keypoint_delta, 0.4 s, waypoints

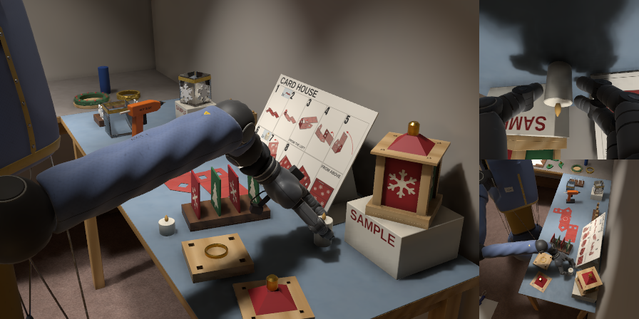R 172 595 1035, 65 75 13, -20 0 98, 46, tips 0 -35 176, 15 34 178, -15 34 178. Base. Camera 644, 0 39 92, 100 1 0

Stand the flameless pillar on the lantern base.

R500500500498500511502500489t500505500i500495500m500495500
